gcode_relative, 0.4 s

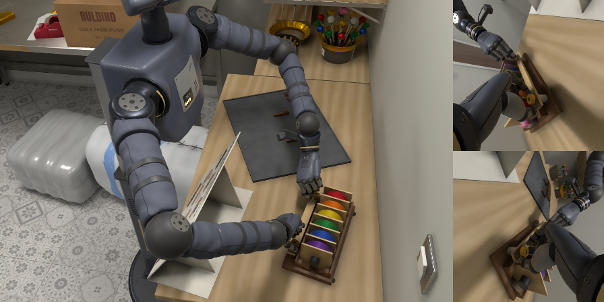R 478 -178 80, 43 13 -89, -30 95 0, 20, tips 15 22 124, 16 69 125, 6 45 70, -9 40 62, -21 39 55. L 501 23 77, 43 -6 -90, 16 99 1, 17, tips 15 -25 124, 15 -70 125, 6 -43 68, -10 -41 59, -22 -39 54. Base. Camera 569 -931 1170, -25 67 -69, 95 31 -4

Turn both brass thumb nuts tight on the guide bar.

T1 G91 G1 X-0.5 Y-0.3 Z-0.4 A-0.5 B0.2 C15.6 S14.7
T1 M100 (thumb) -0.6 5.3 0.4
T1 M100 (index) 0.3 -3.8 0.0
T1 M100 (middle) 0.6 -0.7 1.9
T1 M100 (ring) -1.0 0.4 0.8
T1 M100 (little) -0.2 -0.3 4.3
T2 G91 G1 X0.5 Y-1.6 Z0.1 A-0.1 B0.0 C26.1 S13.1
T2 M100 (thumb) -0.1 -5.3 0.0
T2 M100 (index) 0.0 5.7 0.0
T2 M100 (middle) 0.0 0.3 3.3
T2 M100 (ring) 0.1 1.0 6.2
T2 M100 (little) -0.2 -0.5 4.6
